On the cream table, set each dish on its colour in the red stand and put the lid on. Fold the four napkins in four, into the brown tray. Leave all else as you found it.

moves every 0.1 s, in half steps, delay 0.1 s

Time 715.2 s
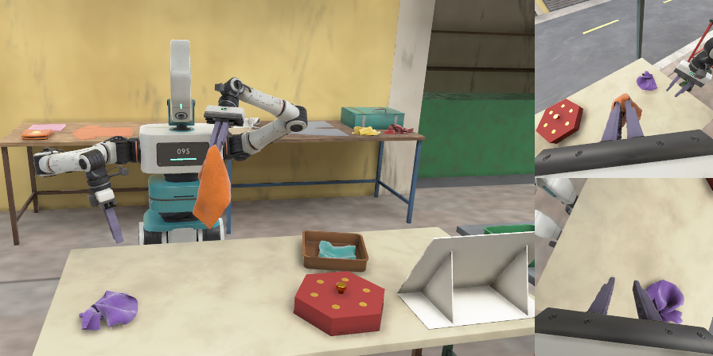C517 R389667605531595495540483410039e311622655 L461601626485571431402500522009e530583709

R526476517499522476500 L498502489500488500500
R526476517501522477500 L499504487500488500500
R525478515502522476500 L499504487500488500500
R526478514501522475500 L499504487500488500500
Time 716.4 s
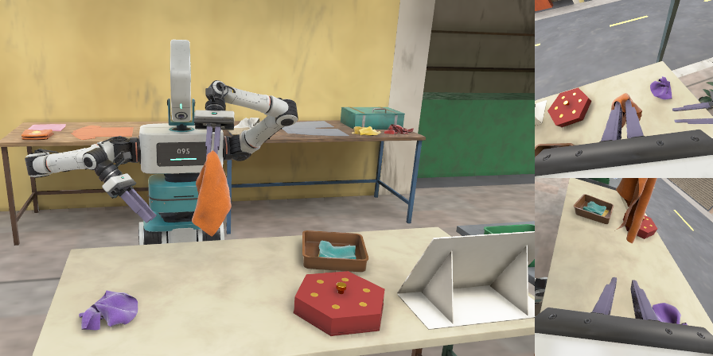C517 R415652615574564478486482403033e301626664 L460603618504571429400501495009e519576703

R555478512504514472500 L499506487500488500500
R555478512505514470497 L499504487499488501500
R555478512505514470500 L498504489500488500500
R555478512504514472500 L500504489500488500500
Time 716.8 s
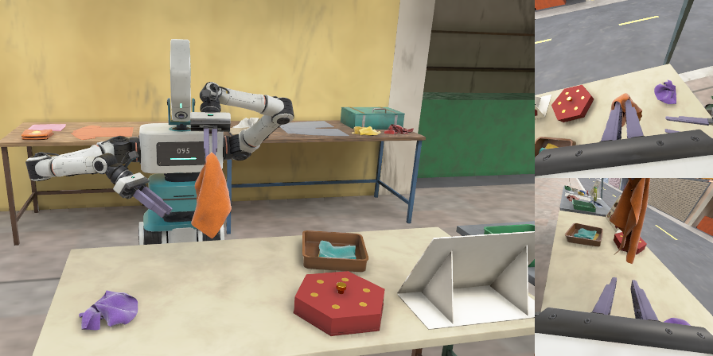C517 R427647617583548471472490404032e302629663 L460604615510571430401500486009e515575700

R553478510504514472500 L500504489500490500500
R548480510504512475500 L499504490500490500500
R534484507504510480500e516520488 L499502493500492500500
R520490504502506487500e512512492 L499500496
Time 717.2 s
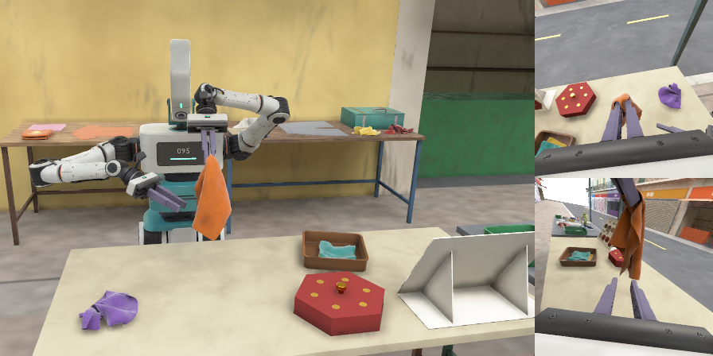C517 R437643620587533464463499407030e306633660 L460605613516571431402500478009e511575698

R510496502500504494500e504506496 L500500497500498500500
hold
hold
hold
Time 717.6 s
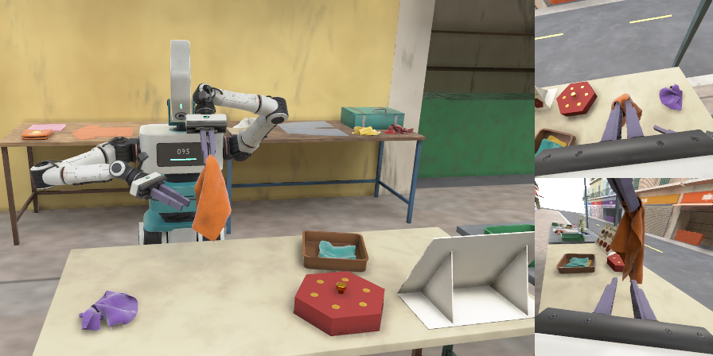C517 R439643620588531463461500408030e307634659 L460605612516571431403500477009e511575698

hold
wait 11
R506500497
R512502495
R520506492500502500500
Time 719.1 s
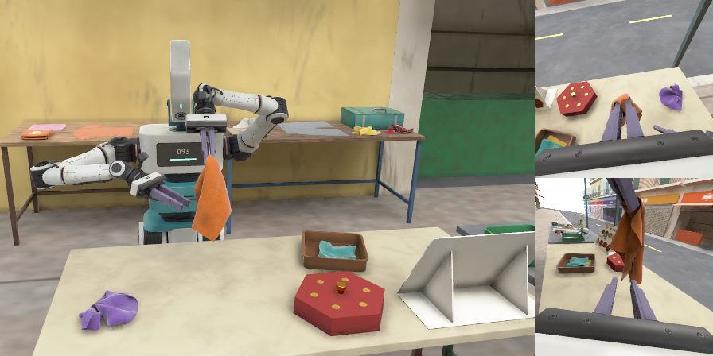C517 R440643619588531463461500408030e308635658 L460605613516571431403500478009e511575698

R526510490500504500500
R532510487501504499500
R532510487
R530510488500502500500
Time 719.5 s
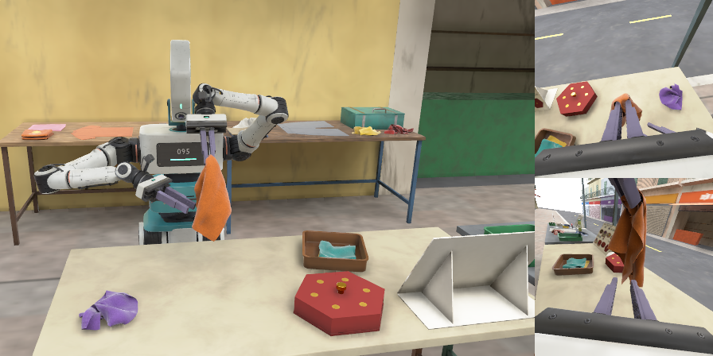C517 R446645617587531461459501409030e315638654 L460605613516571431403500478009e511575698

R527510488
R524510488
R523510490
R523508490
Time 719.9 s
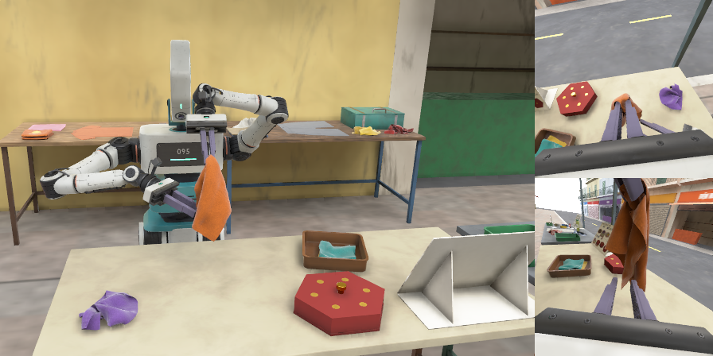C517 R452647615587531461459501409030e321641651 L460605613516571431403500478009e511575698

R522508491
R514506492
R509502495
hold
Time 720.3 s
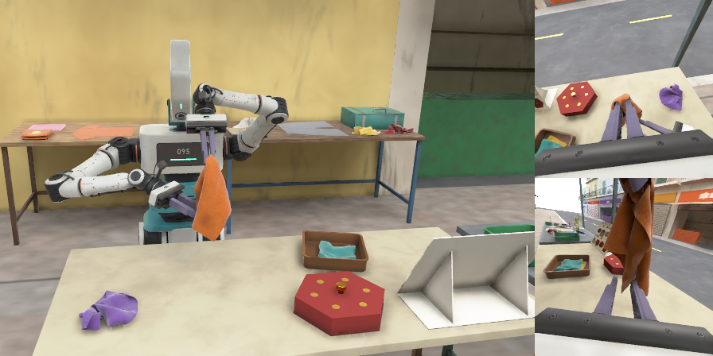C517 R456648613587531461458501409030e324642649 L460605613516571431403500478009e511575698

hold
R500500500
hold
R500500500500500500470
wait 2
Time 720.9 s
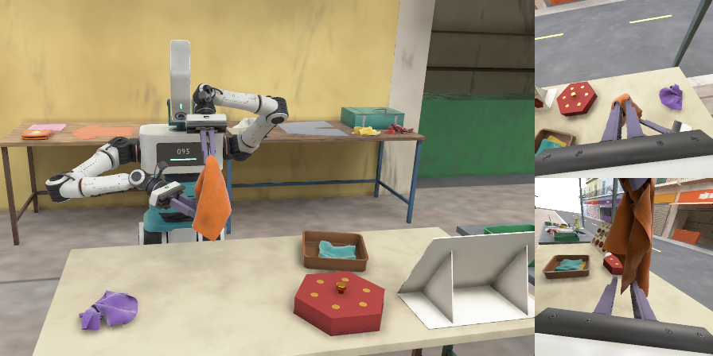C517 R456648612587531461458500409027e324642649 L460605613516571431403500478009e511575698

hold
hold
hold
hold
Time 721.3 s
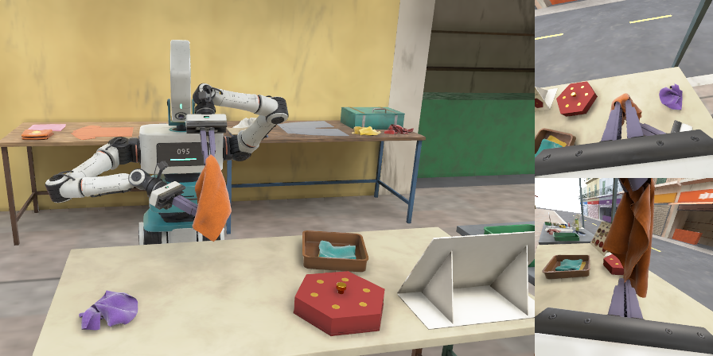C517 R456648612587531461458500409002e324642649 L460605613516571431403500478009e511575698

hold
hold
hold
hold
hold
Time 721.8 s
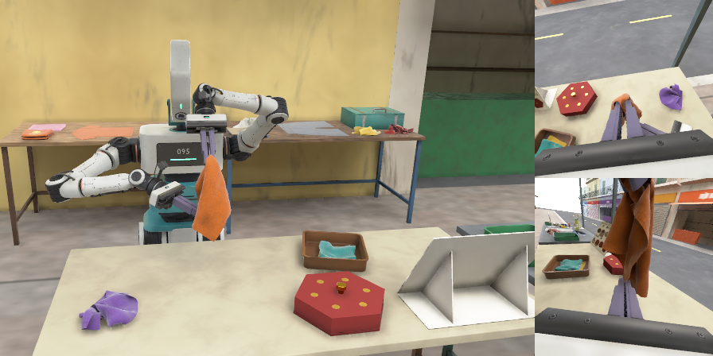C517 R456648612587531461458500409002e324642649 L460605613516571431403500478009e511575698

R497496500497502503500 L503500500500504500500
R493490498494502508500 L507500502499508501500
R489482497490500515500e500458492 L514500503497512500500
R483476497485500522500 L520500504497518500500
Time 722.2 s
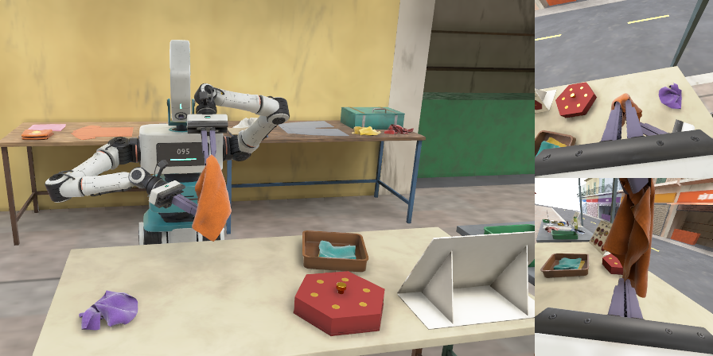C517 R455647612585533459458496409002e324638648 L461605613513570430402500482009e515576699

R479472495483502526500 L521500505499522501500e546518526
R478470494482502528500 L522500506499524501500
R478468494482502528500 L524498505497524500500
R476468495482502528500 L524500505497522500500
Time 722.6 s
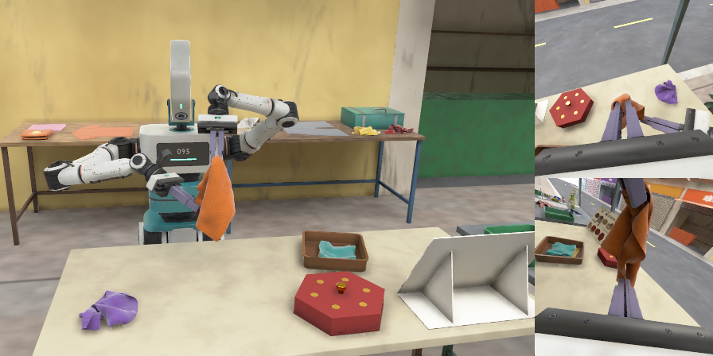C517 R450640611577543453460476412002e325627647 L465605614501569428400500498009e525581705

R478468494482502528500 L522502506497522500500
R478466494482502528500 L522500506497524500500
R480464494483502529500 L518504505497522500500
R482464495486500529500 L514506503499520501500
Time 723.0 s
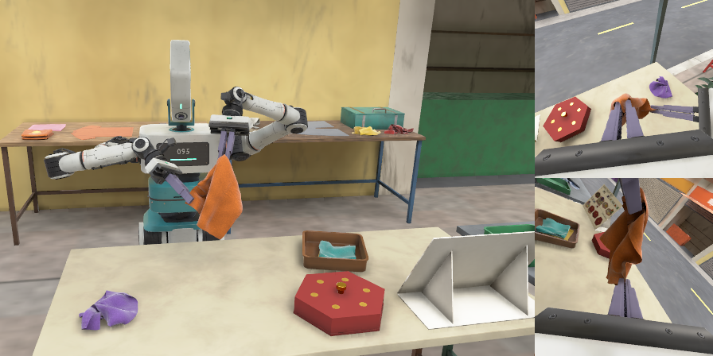C517 R445633610566551445466456417002e328616646 L470605615488567427401500516009e533588709

R485462495488500531500 L508510500499518501500
R485460495490500531500 L504510499497516500500
R486460497492498532500 L501512501497516500500
R486458497492498532500 L499514501499516501500
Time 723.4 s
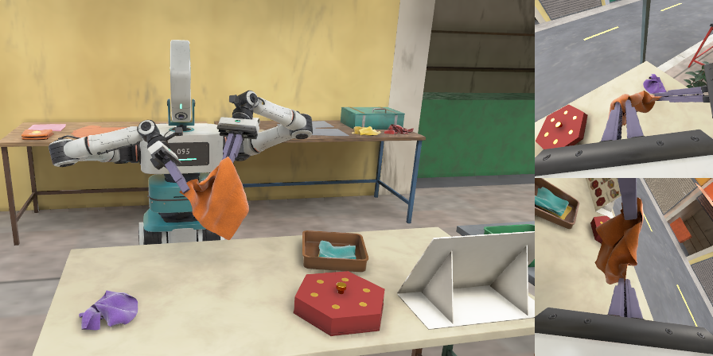C517 R441625609554560441478442421002e334604646 L472607615478566428404500529009e537593712

R486458497490498531500e534440510 L500516500499516501500
R487458498490498531500 L500514500499516501500
R486456497490498531500 L500514500499516501500
R487458495492500532500 L500514500499516501500
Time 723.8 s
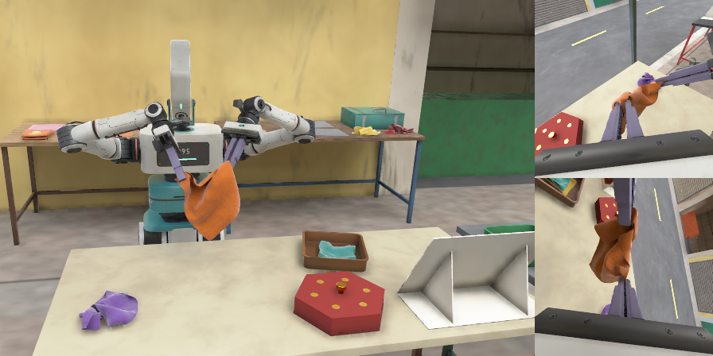C517 R439615608539567437495434425002e342592648 L472610616469565431409500541009e540598713

R487460495490500531500 L501514499499516501500
R489462500490498528500 L503512500500514500500
R490470498494498520500 L500508500500510500500
R493482498497500511500 L499506501500506500500
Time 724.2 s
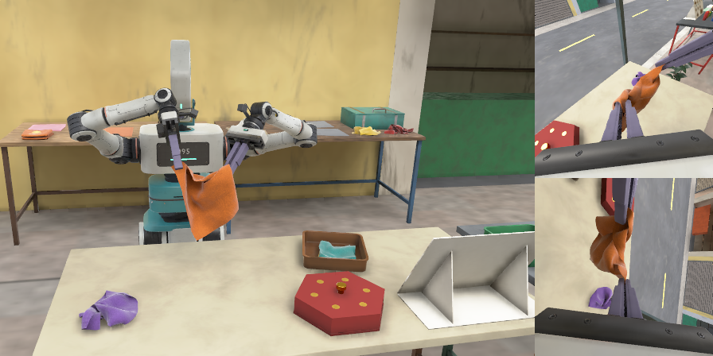C517 R436607608525570433511430430002e349584651 L472613615461564434414500551009e541601713

R497492497498500507500
R500498500
L500500500500500500500
hold
